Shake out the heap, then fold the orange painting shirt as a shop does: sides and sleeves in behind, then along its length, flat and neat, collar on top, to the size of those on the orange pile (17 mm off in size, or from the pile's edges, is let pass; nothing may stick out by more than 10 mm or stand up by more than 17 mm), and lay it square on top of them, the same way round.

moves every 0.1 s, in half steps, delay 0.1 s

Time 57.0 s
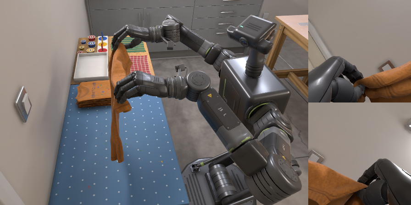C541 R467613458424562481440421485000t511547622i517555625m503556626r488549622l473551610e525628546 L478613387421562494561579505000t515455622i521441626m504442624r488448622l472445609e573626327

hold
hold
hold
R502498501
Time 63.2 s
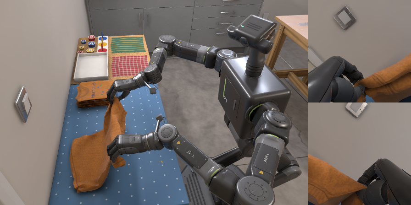C541 R458682457450585485418448475000t511547622i517555625m503557626r488549622l473551610e521655548 L470682385448586499586552502000t515455622i521441626m504442624r488448622l472445609e567649325

R561538510505498485500 L559536509500502485500
R559536509505498485500 L559536509498502484500
R558534508505498485500 L559534509498502484500
R558530508504498486500 L557532510500502485500
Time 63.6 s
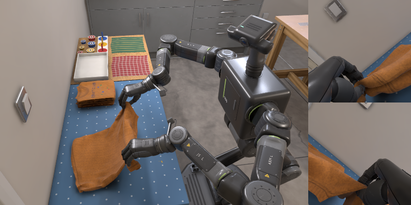C541 R471691459460591487414458472000t511547622i517555626m503557626r488549622l473551610e523657551 L483690387458591500591542500000t515455622i521441626m504442624r488448622l472445609e572650323

R558530508504498486500e507500510 L557530510500502485500e515498491
R555526509506496487500 L555526509499502487500
R553524508505498489500 L553522508499502488500
R551524508503498488500 L551524508499502487500i498520492
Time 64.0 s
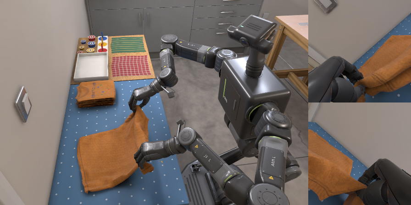C541 R484697461469594489411467469000t511547622i517555626m503557626r488549622l473551610e525657553 L495697389467595500595533499000t515455622i521441626m504442624r488448622l472445609e576651321

R549522509503498488500 L549520509501502487500
R547518508505498489500 L549518509500502489500
R545516507505498489500 L544516509500502491500
R541516505504498491500e500498500 L541516505498502490500
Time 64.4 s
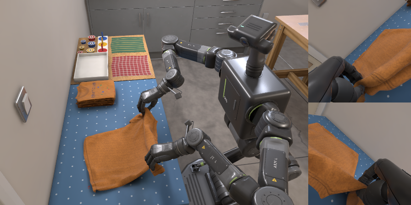C541 R494702462477597492409475467000t511547622i517555626m503557626r488549622l473551610e526659554 L506702391475597501597525497000t514455622i519441626m504442624r488448622l472445609e579652320

R539514506503500493500 L539514506500500491500
R533510504503498493500 L534510507500500491500
R523506504 L522506505
hold
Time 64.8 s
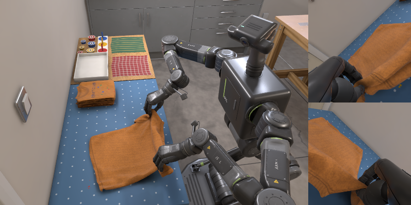C541 R502706464483598494408482466000t511547622i517555626m503557626r488549622l473551610e526660554 L514706392482598500598518497000t514455622i519441626m504442624r488448622l472445609e580653319

hold
hold
hold
hold
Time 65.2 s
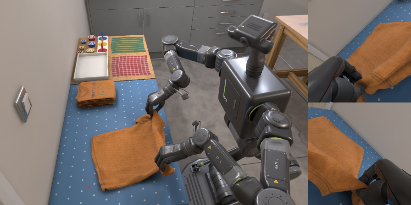C541 R503706464483598494408482465000t511547622i517555626m503557626r488549622l473551610e526660554 L515706392483598500598517497000t514455622i519441626m504442624r488448622l472445609e580653319

R500498500 L500498500
hold
hold
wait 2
R492482499499502502500 L486490498501500503500e497490501
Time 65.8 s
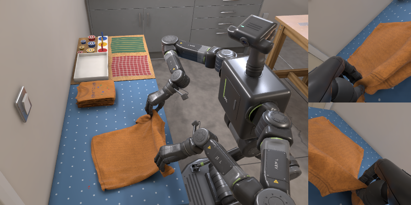C541 R503706464483598494408482465000t511547622i517555626m503557626r488549622l473551610e526660554 L515706392483598500598517496000t514455622i519441626m504442624r488448622l472445609e580653319

R480468495498502505500 L469480495500500504500
R472458494497502507500 L459474495500500509500
R469454495497500507500 L456472496500500511500
R466448493496502509500e497474497 L452470494500498511500
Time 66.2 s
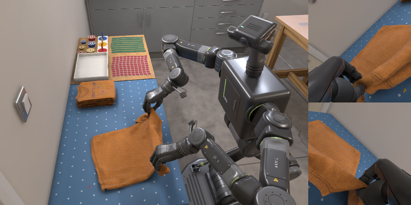C541 R499701463480598493408479467000t511547622i517555626m503557626r488549622l473551610e525658554 L509703391479598501598521497000t514455622i519441626m504442624r488448622l472445609e579651320

R463446494495502511500e498474495 L449466491501498512500
R459440493496502514500e496476494 L445462491501498513500
R458440492496502514500e496478494 L445460491501498513500
R453436492494502513500 L442456492500498515500
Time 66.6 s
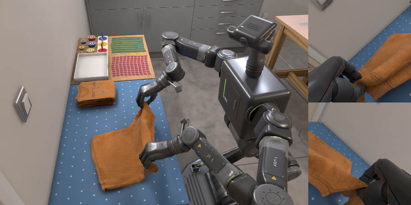C541 R491690461473596490410471468000t511547622i517555626m503557626r488549622l473551610e525653553 L497697389471596500596529498000t514455622i519441626m504442624r488448622l472445609e576650321

R450434493494502513500 L442454492502498516500
R450434493495502515500 L442450492501498518500
R447432492494502517500 L442448492501498518500
R444428493494504519500 L446442493501498518500e482486512
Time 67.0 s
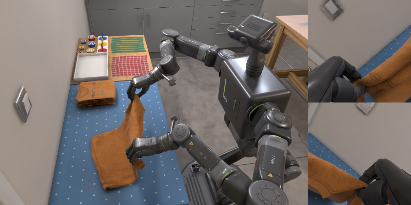C541 R480676459464592488412462471000t511547622i517555626m503557626r488549622l473551610e524649551 L484687387461592500592539499000t514455622i519441626m504442624r488448622l472445609e573648322

R443424494494504519500e493476486 L449438492500496520500e484482511
R446424493494504519500e493478486 L452430494499496522500
R443424494495504522500e492482483 L454428495499498522500
R443426494495502522500e492486483 L455426493501498522500m501508497
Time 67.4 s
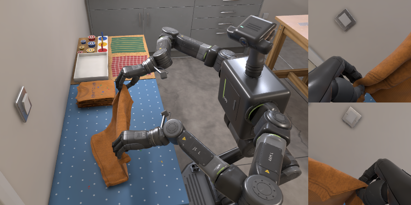C541 R467661457452586485417449475000t511547622i517555626m503557626r488549622l473551610e522644548 L472674385449586499586551501000t514455622i519441626m504442624r488448622l472445609e569645325

R442426492495502522500e491486481 L455428493501496522500i501521491
R440432493493504521500e490486478 L455434493499496522500
R440440493494504519500e489488475 L452440494498496519500
R438452492495502515500 L450450493499498517500t503475487l500501500
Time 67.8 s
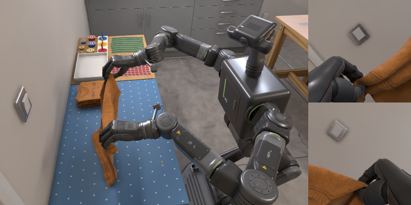C541 R453646455439577483426437479000t511546622i517555625m503556626r488549622l473551610e520641544 L461659384436577498577564503000t516455622i524442626m504442625r488448622l472445609e566642327

R436458491495502515500 L446456493500498515500i494519492
R436468491497502512500 L444468493500498511500
R436474491498502510500 L442472494500498511500
R438476492498502510500t508526486 L442476492500498511500i499521491
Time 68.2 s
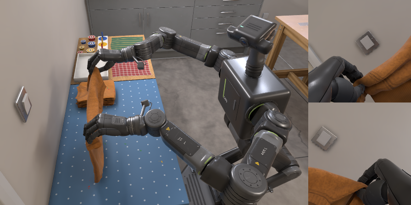C541 R439637452432571482432429482000t511546622i517555625m503556626r488549622l473551610e517640538 L449651382429571497570571503000t514454622i520441626m504442625r488448622l472446609e560642331

R440480493498500510500e487498466 L442482492500498509500e467500529
R442482494497500507500 L444482493499500506500e469496530
R443484494498502505500 L446484493499500506500t507475487e468496532
R450490493498502505500 L450490493
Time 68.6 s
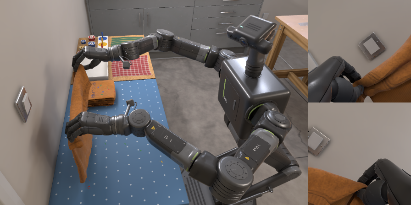C541 R425633450428567481435425484000t511546622i517555625m503556626r488549622l473551610e515639530 L436647380425566496566575504000t511454622i517441626m503441625r488448622l472446609e553642337

R459494495 L459492495500498504500
R475494498 L477494498
hold
R504496502501500503500 L504496500
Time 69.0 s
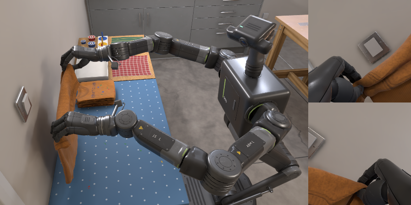C541 R415632449426565481437424485000t511546622i517555625m503556626r488549622l473551610e513640524 L427645378424565495565576504000t512454622i517441626m503441625r488448622l472446609e548642342

hold
hold
R503516499499500497500 L500514500499500497500
R504532500500498496500 L502532501500502496500
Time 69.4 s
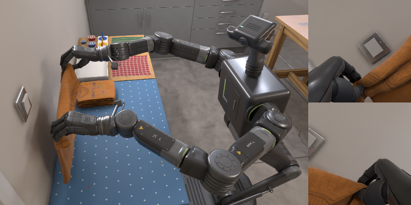C541 R416632449426564481438424484000t511546622i517555625m503556626r488549622l473551610e513640524 L427645378424564495564577504000t512454622i517441626m503441625r488448622l472446609e548642342

R506542501502498495500 L504542500500502496500
R508542501502498495500 L506542501500500496500
R511546500501498494500 L508546501501500494500
R514548502501498494500e500514509 L510548502501502492500e499512497
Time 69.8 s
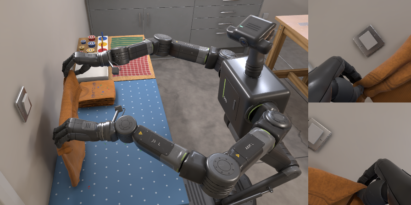C541 R416640449429567481435426483000t511546622i517555625m503556626r488549622l473551610e513643525 L428654378426567496567574504000t512454622i517441626m503441625r488448622l472446609e548646341

R516548503501500492500 L513548501500502491500
R520546505501500492500 L514546502500502491500
R528548506502498490500 L521546503500502491500
R536546507502498490500 L531546505500502491500
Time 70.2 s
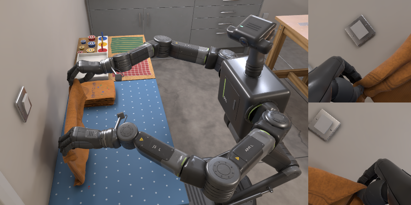C541 R420651449432571481431430482000t511546622i517555625m503556626r488549622l473551610e513647528 L430664378430572497571570503000t512454622i517441626m503441625r488448622l472446609e549648340

R547548508502498490500 L541546507500500491500
R556544507504498491500 L547544508500500489500e517508481
R564544509504498491500e511510534 L553544508500502489500e522506479
R566544510502498490500e514508533 L556542507500502489500e523508478
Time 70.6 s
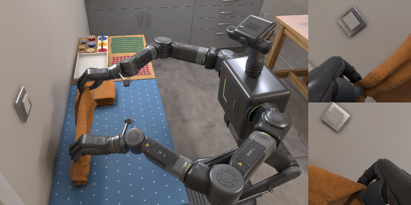C541 R429661450438576482427435479000t511546622i517555625m503556626r488549622l473551610e515651534 L438675380435576497576565503000t512454622i517441626m503441625r488448622l472446609e553652336

R567544512503498488500e514510533 L558542508500502489500e524508480
R568546511504498486500e512512527 L557542510499502487500
R566542510504498486500e511510525 L553538508499502487500
R563542511504498486500e512508523 L551536508500502485500
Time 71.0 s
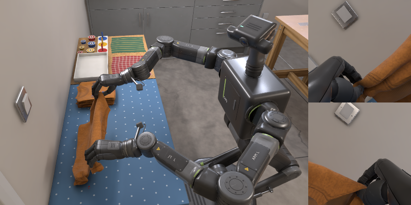C541 R443671453444581483422442477000t511546622i517555625m503556626r488549622l473551610e518653541 L450685381442581498581558502000t512455622i517441626m503441625r488448622l472446609e558653331

R561538510504498486500e511506520 L553534508500502485500
R564538509505498485500e511504520 L555532509500502485500
R566538510506498483500 L555534509500502485500
R566536510505496485500 L553528508500504485500
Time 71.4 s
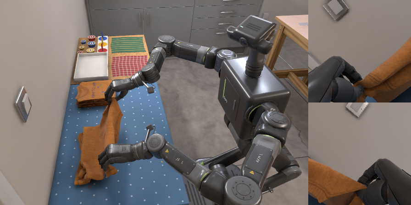C541 R457681455453587485417450474000t511546622i517555625m503556626r488549622l473551610e520655546 L461693383450587499587550501000t512455622i517441626m504441625r488448622l472446609e563654328

R563536511505496485500 L553530508498504484500
R561534510505498485500 L553526508498502484500
R559532509505498485500e507500510 L551524508500502485500
R558532508507498485500 L550522507500502485500
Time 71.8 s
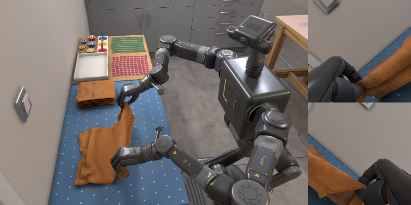C541 R470689457463592487413460471000t511547622i517555626m503557626r488549622l473551610e522657549 L472700385460592500592540499000t512455622i517441626m504441625r488448622l472446609e567654326

R558530508506498487500 L548522506500502485500t507474486e511492494
R553528508504498486500 L545518507500502485500
R551526509504498486500 L542516508499502487500
R547524508504498486500 L541516507499502488500
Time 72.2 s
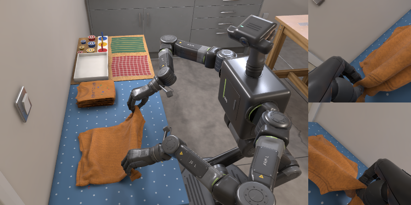C541 R482696459472595490410470469000t511547622i517555626m503557626r488549622l473551610e523658551 L483705386470596501595530498000t512455622i517441626m504441625r488448622l472446609e570653324

R545522507505498489500 L539514506499502488500
R541522505505498489500 L537512506499502488500
R537518506504498491500 L532510506500502489500
R531514505503498493500e501498503 L526508505500502491500
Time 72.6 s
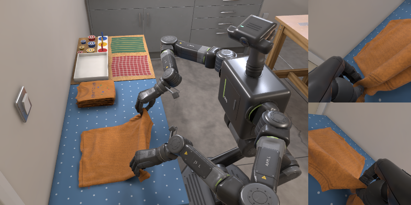C541 R492701461480598493408479467000t511547622i517555626m503557626r488549622l473551610e524659552 L491708388478598500598522496000t512455622i517441626m504441625r488448622l472446609e572653323

R520508505e500496500 L516504503
R508502501501500498500
hold
hold
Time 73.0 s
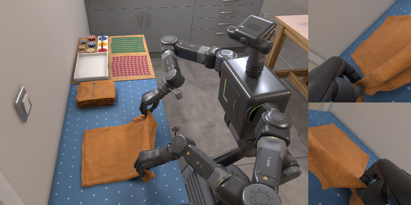C541 R496704461484598494408482466000t511547622i517555626m503557626r488549622l473551610e524659553 L495710388482598500598518495000t512455622i517441626m504441625r488448622l472446609e572653322

hold
hold
R505508502 L506504501501500498500
R510518502501500498500 L508512501
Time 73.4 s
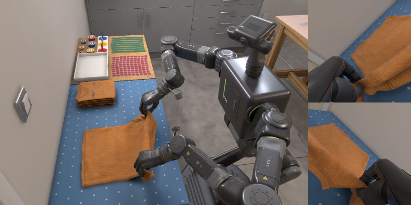C541 R496704461484598494408483466000t511547622i517555626m503557626r488549622l473551610e524659552 L495710388482598500598518495000t512455622i517441626m504441625r488448622l472446609e572653322

R514528504 L511518500
R515532507499498497500 L511520500499500497500e501502498
R515536507 L512522499e500502500
R516536507501500498500 L511522500501500498500
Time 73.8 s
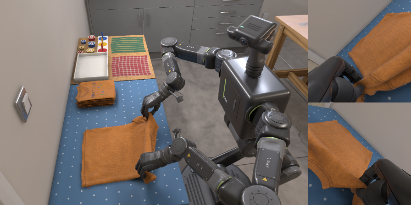C541 R498710462485599494408484465000t511547622i517555626m503557626r488549622l473551610e525662553 L496714388484599501599516495000t512455622i517441626m504441625r488448622l472446609e573654322

R516536507 L513522501501500498500
R515534505501498498500 L512520499501500498500
R513530506501498498500 L510518498499500497500
R511524505 L509514500
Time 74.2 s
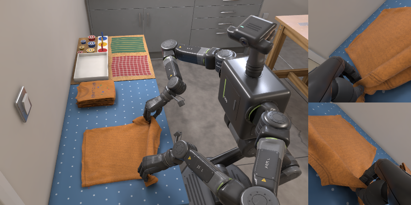C541 R501717463486599494408485465000t511547622i517555626m503557626r488549622l473551610e526667554 L499719388485599501599515495000t512455622i517441626m504441625r488448622l472446609e573656322

R507512503 L506508501
R504504502
hold
R502498501501500498500
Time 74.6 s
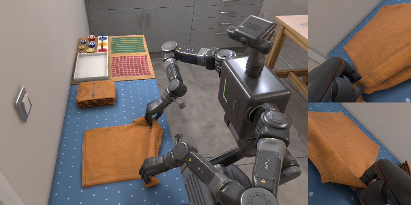C541 R503721464487599494408486464000t511547622i517555626m503557626r488549622l473551610e527669554 L500721388486599501599514495000t512455622i517441626m504441625r488448622l472446609e573657322

hold
hold
R504498502t508525487 L504498502
R505498502t507517492i503485494m501491496r500502500l500502500 L506498501t506482492i503517494m501507497r500499500l500498500
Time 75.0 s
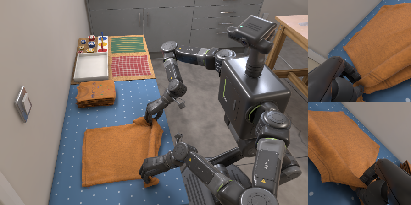C541 R503721464488599495408487464000t511547622i517555626m503557626r488549622l473551610e527669554 L500721388486599501599514495000t512455622i517441626m504441625r488448622l472446609e573657322

R507498503t505500500i503496498m501498498r500508500l500505500e501494503 L509496500t504499499i503507497m501501499r500494500l500494500
R507498503t504491502i502500499m501500498r500507500l500506500e501494503 L509496500t503509502i503501499m501500500r500493500l500494500
R507498503t503484503i500507500m501506499r500513500l498512500e501496503 L508498501t501516502i501495499m500494500r500492500l500491500
R507498503t502488503i500502500m500502500r500504500l500505500 L508500501t501512502i500497500m499498500r500496500l500496500
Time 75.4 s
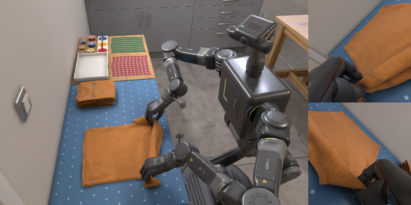C541 R504721464488599495408486464000t514542623i520556625m504557625r488555622l473556609e527668555 L501721388486599500599514495004t515460623i521442625m505441625r488442622l472441609e574657322

R507496503t501489501i501507500m500506500r500507500l500506500 L508498501t500512501i500493500m499493500r500493500l500492500
R507498503t500497500i500502500m500502500r500502500l501503500 L508496501t500503500i500497500m500498500r500496500l500496500
R507498503t500494500i500507500m500507500r500507500l501508500 L508496501t500506500i500493500m500493500r500492500l500492500
R507498503t499500500i500502500m500502500r500502500l500504500 L509498500t500501500i500498500m500498500r500497500l500497500
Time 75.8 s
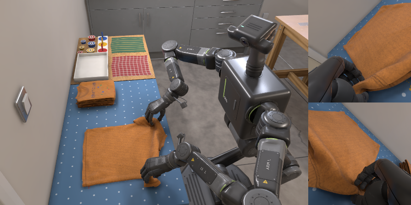C541 R505721465488599495408487464017t516530625i521562625m504562625r488563622l472563610e527668555 L502721388486599501599514495022t515472624i521435625m504435625r488435622l472433609e575657321

R507498503t500494500i500506500m500506500r500507500l500507500 L509498500t500506500i500493500m500493500r500493500l500493500
R507498503t500499500i500501500m500501500r500501500l500502500 L509498500t500502500i500498500m500498500r500498500l500498500
R507498503t500493500i500507500m500507500r500507500l500507500 L508498501t500507500i500493500m500493500r500493500l500493500
R507498503t500493500i500507500m500507500r500507500l500507500 L508498501t500507500i500493500m500493500r500493500l500493500
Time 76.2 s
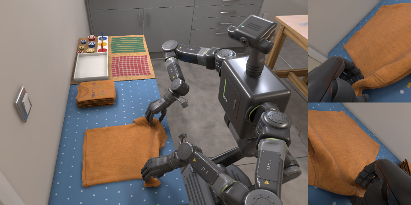C541 R506721465488599495408487464026t515526625i521567626m504567625r488568622l473570610e528668556 L504721388486599501599514495032t515476624i521430625m504430625r488429622l472427609e576657321

Lm500494500r500494500
hold
hold
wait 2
R502482501 L503482499
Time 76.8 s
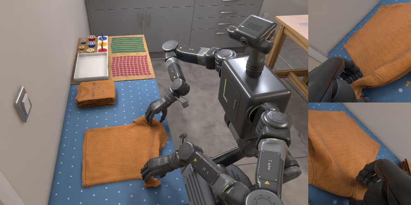C541 R507721465488599495408487464040t515520625i521574626m504574625r488575622l472576610e528669556 L504721388486599501599514495045t515483624i521423625m504423625r488423622l472420609e576658321

R501468503 L504468500
R502458505 L507458499
R500454509 L509456500
R496452514500498500500 L512454499501500498500
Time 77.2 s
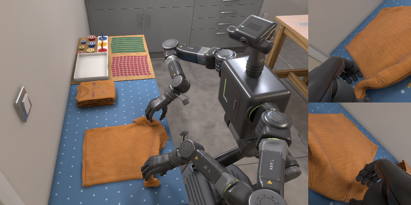C541 R507716466488599495408487464040t515519625i521574626m504574625r488575622l472576610e528666556 L505716388486599501599514495045t515483624i521423625m504423625r488423622l472420609e578656320

R494452519501496498500 L512456497501502498500e516474494
R490454526502494496500 L512456497500502496500
R486454531502492495500 L515458496501502494500
R483458538502488495500e539464539 L515462496499504493500
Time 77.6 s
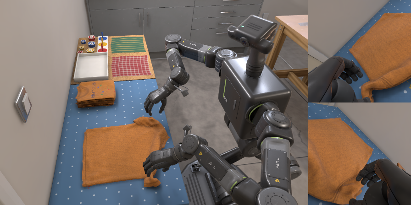C541 R505706470489599495408488462040t515519625i521574626m504574625r488575622l472577610e531660561 L507707387488599501599512495045t515483624i521423625m504423625r488423622l472420609e581651319

R480460544505484494500 L516466494500504491500
R477466547506484492500 L516472494499504488500
R478472545504484491500 L516476494498504490500
R479478543504484491500 L514482493500504491500
